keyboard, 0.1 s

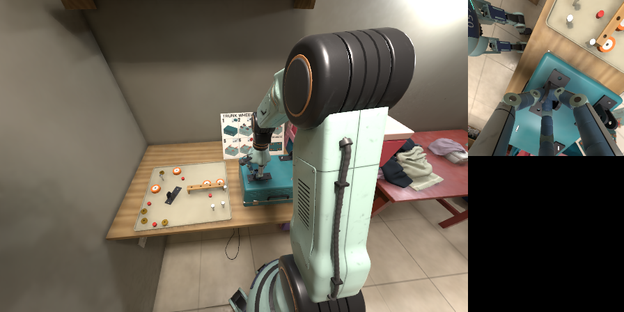R 103 538 445, 1 100 -9, -10 9 99, 0, tips 0 -10 147, 6 5 145, -5 5 146. Base. Camera 757, 0 69 72, 100 0 0

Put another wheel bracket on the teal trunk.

> a1 f1 s2 z4
